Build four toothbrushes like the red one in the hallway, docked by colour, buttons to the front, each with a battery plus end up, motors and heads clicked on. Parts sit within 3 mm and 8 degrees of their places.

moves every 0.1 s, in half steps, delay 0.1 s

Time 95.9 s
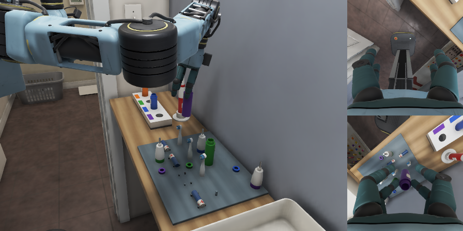C529 R503573420478598496508506600039t519473631i519528631m481520630r481480630e489527350 L412555442500600500583500444112t519566631i519434631m481434631r481566631e357511495

R435526607508412501500
R437530607508412499500
R437540605508412499500
R437546603508412499500
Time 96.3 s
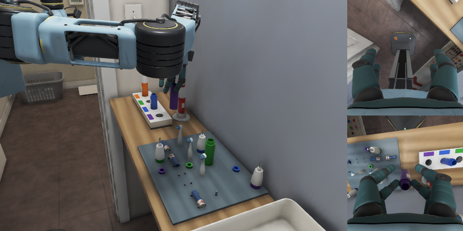C529 R494578437482598490461502592039t519473631i519528631m481520630r481480630e492530367 L411555442500600500583500444112t519566631i519434631m481434631r481566631e357511495

R440556595508412499500
R447564584508416499500
R459568561506430498500
R473564536504448498500
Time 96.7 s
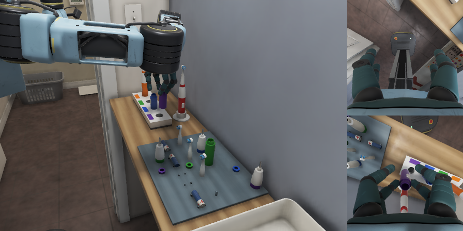C529 R485588450487598486424500565039t519473631i519528631m481520630r481480630e490534381 L411555442500600500583500444112t519566631i519434631m481434631r481566631e357511495

R485546517504470498500
hold
hold
hold
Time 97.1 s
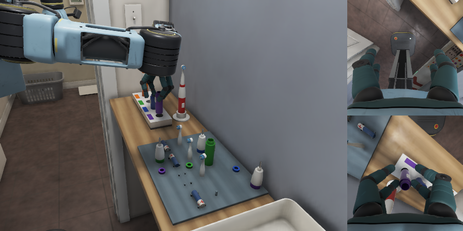C529 R484594453490598486416499554039t519473631i519528631m481520630r481480630e490537384 L411555442500600500583500444112t519566631i519434631m481434631r481566631e357511495

hold
hold
R498504498500498498500
R500510496
R500516496
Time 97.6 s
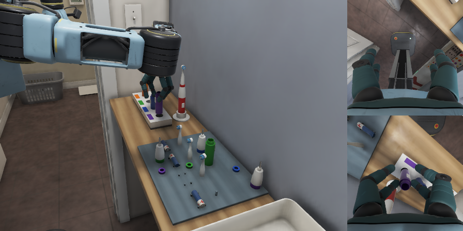C529 R484594453490599486416499554039t519473631i519528631m481520630r481480630e490537383 L411555442500600500583500444112t519566631i519434631m481434631r481566631e357511495

R498520498e500498506
R498526498e500500506
R496530500e498506506
R498532500
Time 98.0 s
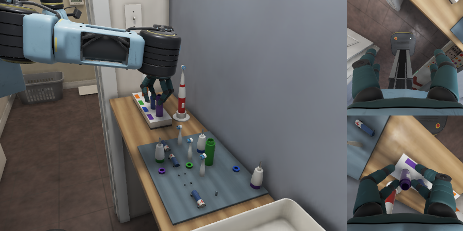C529 R484598452491599486415500553039t519473631i519528631m481520630r481480630e490537384 L411555442500600500583500444112t519566631i519434631m481434631r481566631e357511495

R498528500
R496520498
hold
hold
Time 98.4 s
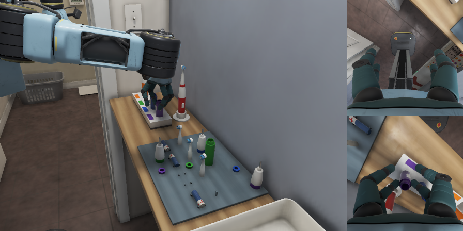C529 R484602452491599486415500553039t519473631i519528631m481520630r481480630e489539384 L411555442500600500583500444112t519566631i519434631m481434631r481566631e357511495

hold
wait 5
Rm500506500r500494500
R498500500m500505500r500495500
Rm500505499r500495499
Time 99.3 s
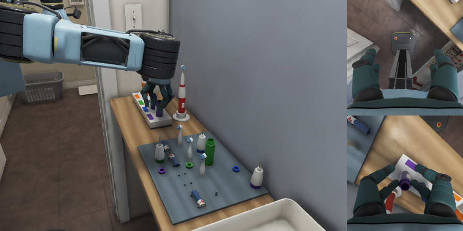C529 R484603452491599486415500553039t519473631i519528631m481523629r481477630e489539384 L411555442500600500583500444112t519566631i519434631m481434631r481566631e357511495

Rm500506500r500494500
Rm500505501r500495501
Rr500497502
hold
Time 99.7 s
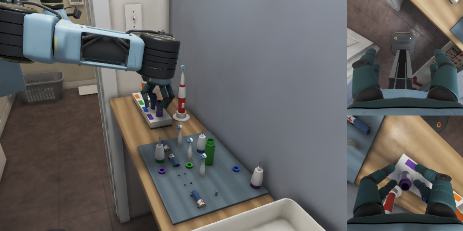C529 R484603452491599486415500553039t519473631i519528631m481529630r481471631e489539384 L411555442500600500583500444112t519566631i519434631m481434631r481566631e357511495

Rm500500501
Rm500500501
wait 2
R496472498t500504500i500496500m500495500r500505500
R498446498500504500500
R503428492500526500500t500501500i500499500m500498500r500502500
R509428485500550500500t500505499i500492498m500493499r500507499
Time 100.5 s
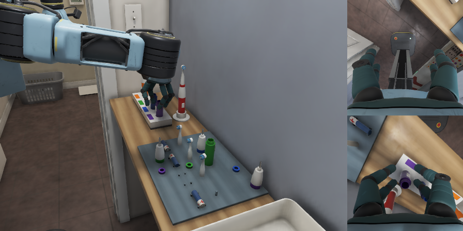C529 R484598452491599486416500554033t519476631i519525631m481525631r481475631e490537383 L411555442500600500583500444112t519566631i519434631m481434631r481566631e357511495

R518440475500572500500t500501500i500498500m500499500r500501500
R525454468498582500500t500507498i500490497m500490497r500510497
R533466461498586500500t500499500i500502500m500501500r500499500
R536476455498586500500
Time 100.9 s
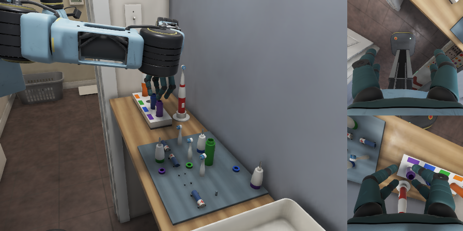C529 R488589449486599490442500581023t519480630i519519630m481520630r481480630e491535376 L411555442500600500583500444112t519566631i519434631m481434631r481566631e357511495

R540484451500586498500t500497501e503484436
R540488447500586498500i500502501m500502501
R543490443500588498500
R545492441500588500500
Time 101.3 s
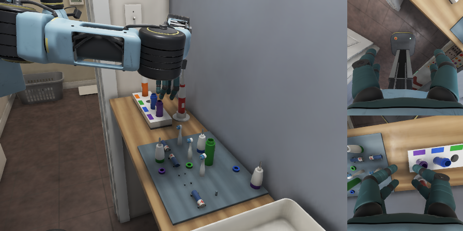C529 R494587441484599498485500599030t519477631i519523631m481523631r481477631e491532365 L411555442500600500583500444112t519566631i519434631m481434631r481566631e357511495

R547494440500588500500
R547496438500586500500
R547496438500586498500
R547496436500586498500
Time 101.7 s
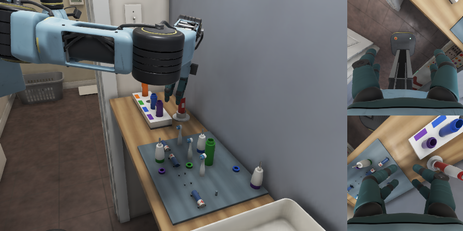C529 R502586432484599506533500594030t519477631i519523631m481523631r481477631e490530353 L411555442500600500583500444112t519566631i519434631m481434631r481566631e357511495

R547496436500588500500
R545496435500588500500
R545496435500588500500
R546498433500586500500
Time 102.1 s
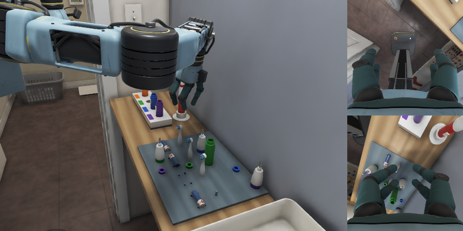C529 R510586422489599512573500569030t519477631i519523631m481523631r481477631e487528343 L411555442500600500583500444112t519566631i519434631m481434631r481566631e357511495

R546498433500586498500
R543498435500586498500
R541500435500586500500
R541502437500588500500
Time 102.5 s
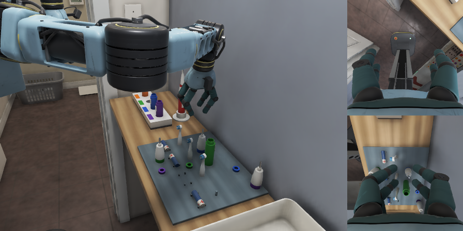C529 R518586412496599516596500528030t519477631i519523631m481523631r481477631e483525335 L411555442500600500583500444112t519566631i519434631m481434631r481566631e357511495

R539506439500588500500
R537508441500588500500
R533516444500586498500e484496473
R528522452500584498500
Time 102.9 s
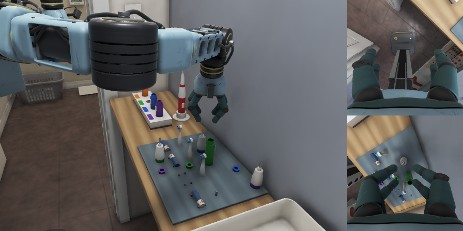C529 R525587403503599517598500480030t519477631i519523631m481523631r481477631e480523330 L411555442500600500583500444112t519566631i519434631m481434631r481566631e357511495

R517530465500570498500
R510534479500552500500
R503528488500532500500
hold
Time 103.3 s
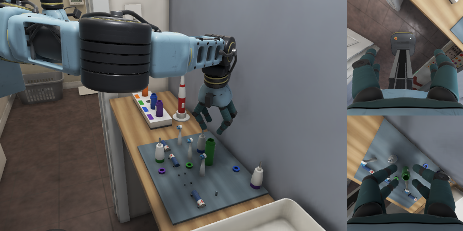C529 R529592397509599514584500446030t519477631i519523631m481523631r481477631e479524329 L411555442500600500583500444112t519566631i519434631m481434631r481566631e357511495

hold
R496500500
hold
hold
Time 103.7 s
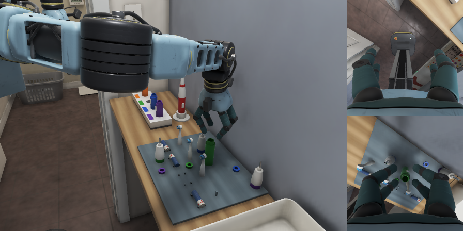C529 R529594397510599514581500442030t519477631i519523631m481523631r481477631e479524329 L411555442500600500583500444112t519566631i519434631m481434631r481566631e357511495

R496512500
R498524498
R498532498
R496530498
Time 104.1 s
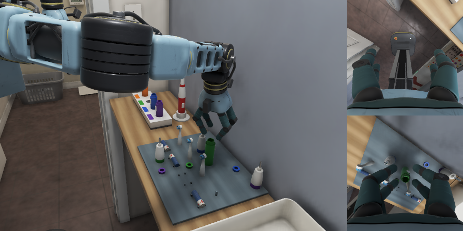C529 R529596397510599514581500442030t519477631i519523631m481523631r481477631e479524329 L411555442500600500583500444112t519566631i519434631m481434631r481566631e357511495

R496520500
hold
hold
hold
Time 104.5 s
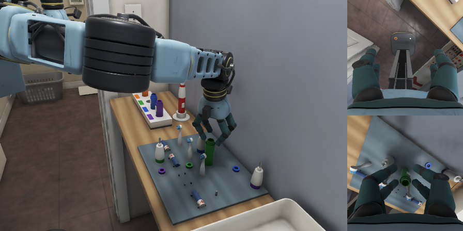C529 R529599397510599514582500442030t519477631i519523631m481523631r481477631e479524330 L411555442500600500583500444112t519566631i519434631m481434631r481566631e357511495

hold
Rm500497501r500503501
Rm500493498r500507498
Rm500493498
Rm500493498r500507498
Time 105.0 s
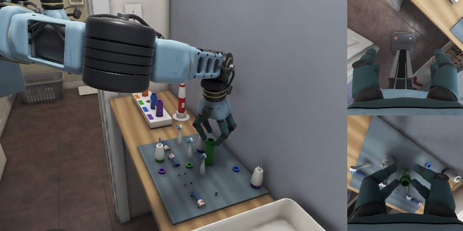C529 R529599397510599514582500442030t519477631i519523631m481518630r481482630e479524330 L411555442500600500583500444112t519566631i519434631m481434631r481566631e357511495

Rm500493498r500506498
Rr500506498
Rm500494498r500506498
hold
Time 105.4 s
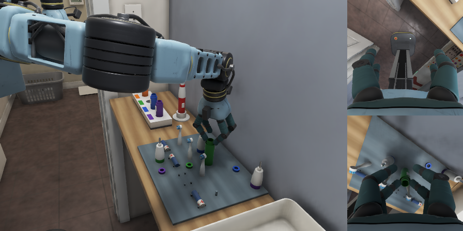C529 R529599397510599514582500442030t519477631i519523631m481516630r481484629e479524330 L411555442500600500583500444112t519566631i519434631m481434631r481566631e357511495

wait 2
R496476498500488498500
R492450499500474498500
R486424503502452498500
R477408510504434500500
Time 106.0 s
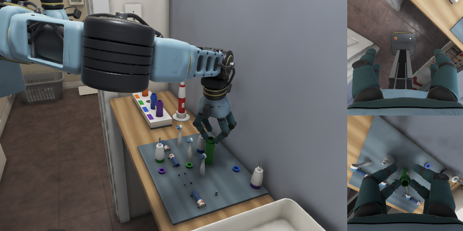C529 R529595397509598515586500449030t519477631i519523631m481516630r481484629e478523328 L412555442500600500583500444112t519566631i519434631m481434631r481566631e357511495

R470406520504422498500
R464410529504416498500
R460420543504414498500
R458428553504414498500
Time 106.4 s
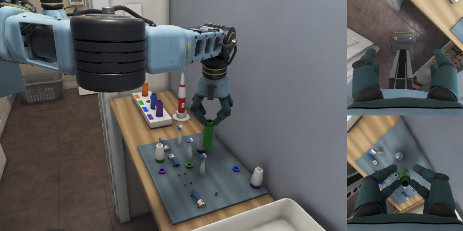C529 R524581400503598520599499487030t519477631i519523631m481516630r481484629e477522328 L411555442500600500583500444112t519566631i519434631m481434631r481566631e357511495

R457436563502414496500
R454442571502414496500
R451450580502414496500
R451456588502414496500
